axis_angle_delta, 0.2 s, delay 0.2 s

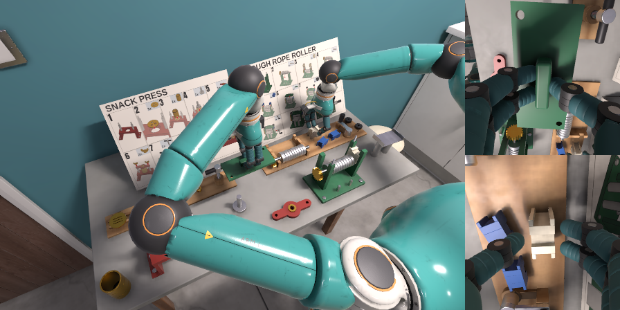R 581 -106 52, 0 0 -100, 100 0 0, 34, tips 0 -26 145, 12 25 147, -12 25 147. L 446 250 205, 2 -2 -100, 100 0 2, 8, tips 0 13 145, 12 -12 146, -12 -12 146. Base. Camera 54 446 726, 61 -24 -75, -41 -91 -5

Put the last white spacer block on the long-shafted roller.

right position: 0.0 0.0 -0.5; rotation: 0.64 -0.75 0.18 0.1; gripper: 2.8; thumb: 0.0 0.5 0.0; index: 0.0 -0.5 0.0; middle: 0.0 -0.5 0.0
left position: 0.0 0.0 0.1; gripper: 0.0; thumb: 0.0 -2.4 -1.3; index: 0.0 2.2 -1.1; middle: 0.0 2.2 -1.1
base: 0.0 0.0 0.0
